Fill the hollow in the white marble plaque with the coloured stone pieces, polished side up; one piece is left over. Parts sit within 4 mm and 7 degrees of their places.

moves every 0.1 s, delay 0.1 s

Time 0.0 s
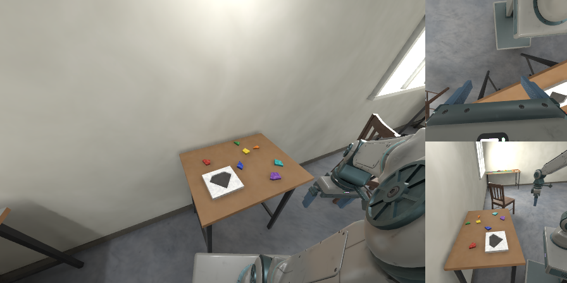C538 R594618313500600500400500503110e539521255

hold
B505500500
B518500501
B532500501
B537500501
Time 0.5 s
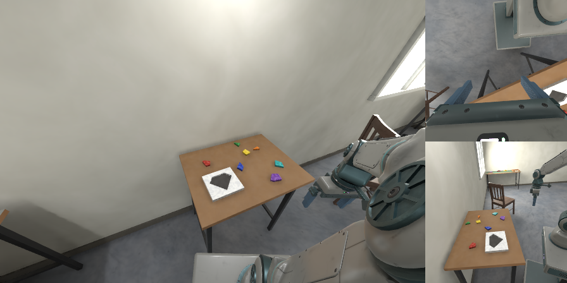C537 R594618313500600500400500503110e539521254

B531500501
B516500501
B505500508
B503500522
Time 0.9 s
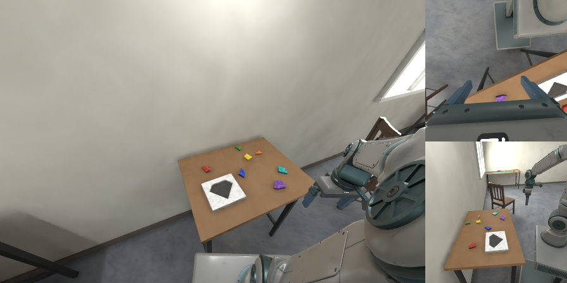C538 R594618313500600500400500503110e539521254

B508500540
B513501554
R499500501 B516501564
B517501569
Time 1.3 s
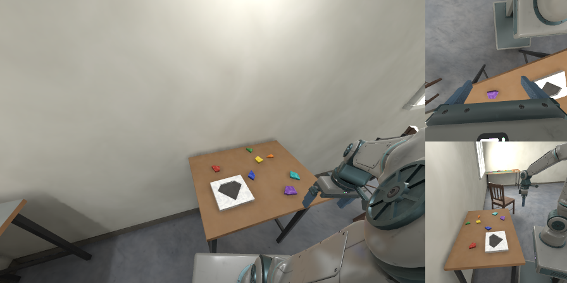C538 R594618313500600500400500503110e539521254

R499500501 B517501570
B516501568
R500500500 B514501560
B511501548
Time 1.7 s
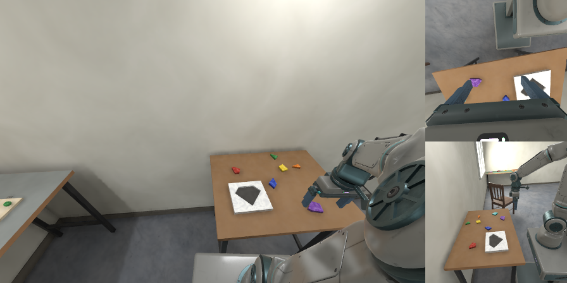C538 R594618313500600500400500503110e539521254

B508500532
R501500499 B504500516
hold
hold
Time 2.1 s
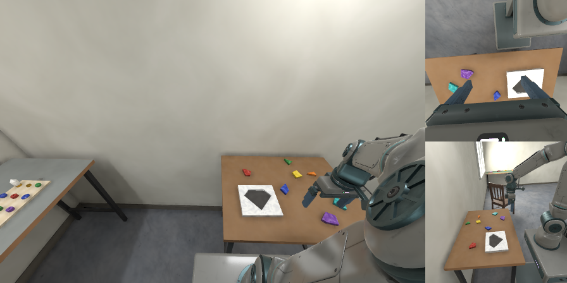C538 R594618313500600500400500503110e539521255

hold
hold
R502502503
R506505508500500500460
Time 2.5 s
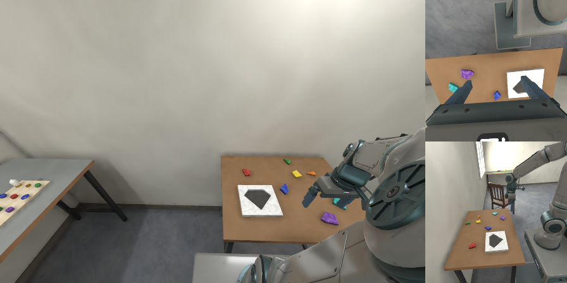C538 R594618313500600500400500503110e539521255

R515512522500499500460
R524518535500498500462
R532523546500498500500
R536525551500498500500
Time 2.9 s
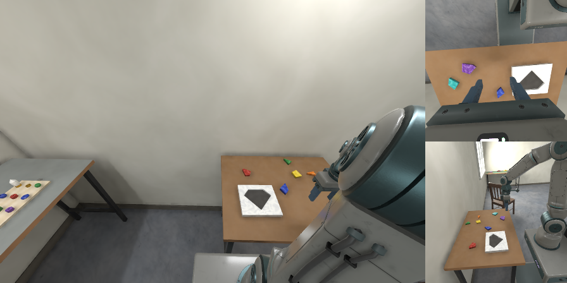C538 R602624324500600500400500501061e544522268

R538526553500498499500
R538527554500498499500
R538527554501498500500
R538526554501498500500
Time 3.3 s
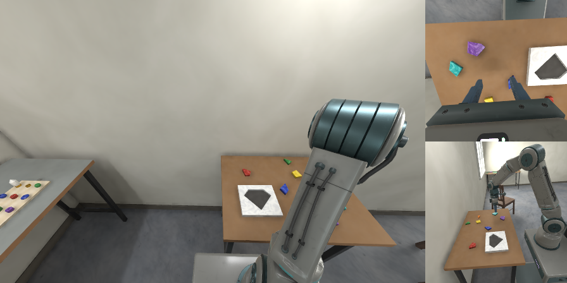C538 R617635346500600499400500498061e555530298

R539526555501497499500
R538526555
R538526555501498500500
R538526554501498500500
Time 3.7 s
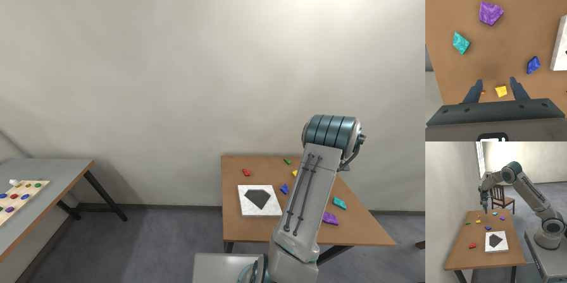C538 R634646369500600499400500495061e569548318

R535526550501498499500
R530525543501498499500
R521520530
R513516518
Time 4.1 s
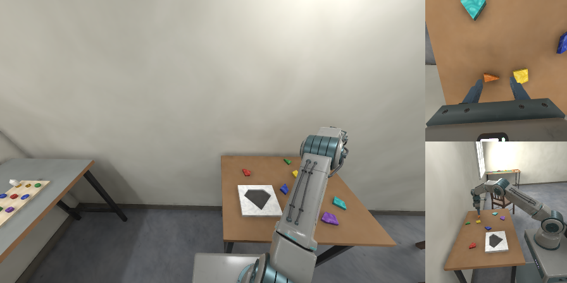C538 R647658388500600500400500492061e584572331

R506508508
R502504503
R500501500500500500500
R500500500
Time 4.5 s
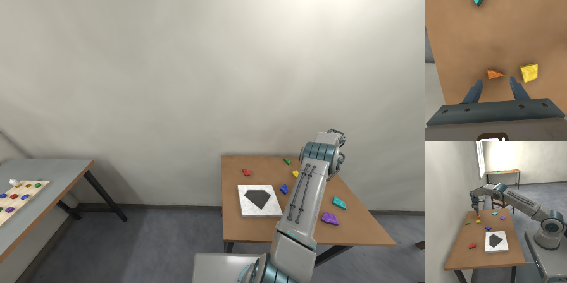C538 R650661392500600500400500492061e588581333

hold
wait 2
R500503500
R500507500
R500513499
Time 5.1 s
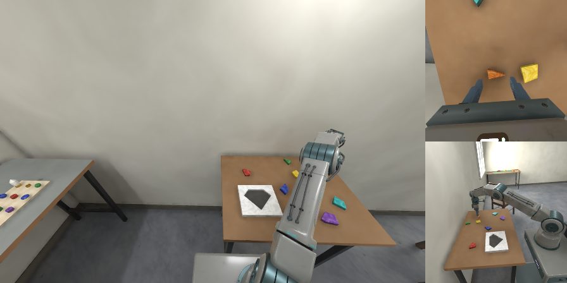C538 R650661392500600500400500492061e588581333

R499517499
R499517499
R499514500
R500509500
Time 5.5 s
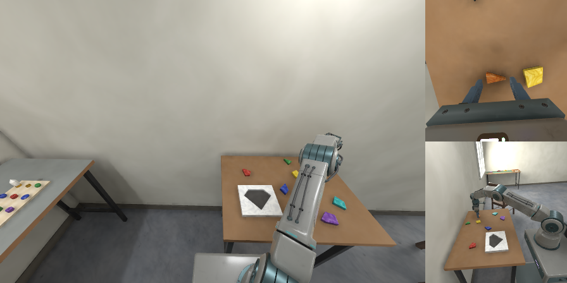C538 R649668391500600500400500492061e588583334

R501505500
hold
R500500500
hold
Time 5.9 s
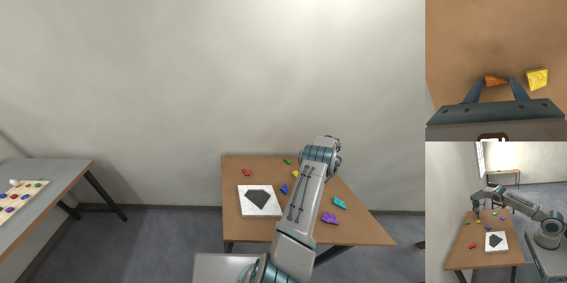C538 R650671392500600500400500492061e589585334

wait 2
R500500500500501500481
hold
R500500500500500500500
hold
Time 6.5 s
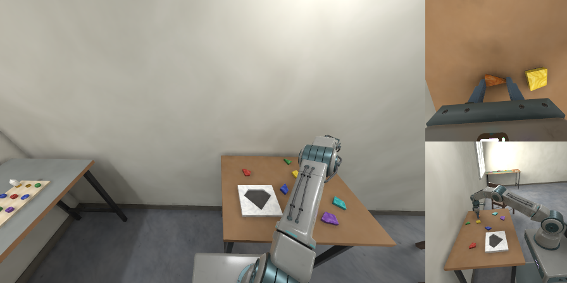C538 R650671392500600500400500492045e589585334

hold
R500500500500500500495
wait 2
R500495500
R500489500
R500479500
R498472499
